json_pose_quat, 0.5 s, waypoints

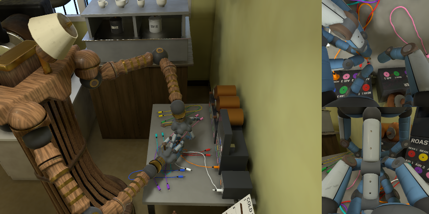R 634 227 128, 37 93 3, 66 -25 -71, 8, tips 0 -18 178, 15 0 178, 1 9 178, -10 1 179. L 650 269 137, 10 20 -97, -91 41 -1, 22, tips 0 21 162, 144 0 160, 0 -21 163, -146 0 157. Base. Camera 921 -841 1328, -27 72 -64, 95 32 -5
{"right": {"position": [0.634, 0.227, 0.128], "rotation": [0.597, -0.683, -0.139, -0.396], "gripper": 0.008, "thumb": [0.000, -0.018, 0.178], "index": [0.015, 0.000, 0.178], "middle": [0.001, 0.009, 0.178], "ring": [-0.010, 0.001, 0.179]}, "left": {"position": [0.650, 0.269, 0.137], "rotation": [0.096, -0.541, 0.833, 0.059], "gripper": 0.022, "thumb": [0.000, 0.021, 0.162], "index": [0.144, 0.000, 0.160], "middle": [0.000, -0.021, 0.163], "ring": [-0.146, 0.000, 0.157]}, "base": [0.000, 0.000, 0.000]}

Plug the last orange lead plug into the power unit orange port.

{"right": {"position": [0.650, 0.210, 0.125], "rotation": [0.578, -0.696, -0.113, -0.411], "gripper": 0.000, "thumb": [0.000, -0.004, 0.170], "index": [-0.006, 0.000, 0.166], "middle": [0.000, -0.011, 0.165], "ring": [0.011, -0.001, 0.165]}, "left": {"position": [0.676, 0.326, 0.199], "rotation": [0.087, -0.544, 0.833, 0.054], "index": [0.147, 0.000, 0.156], "middle": [0.000, -0.021, 0.162]}, "base": [0.000, 0.000, -0.001]}
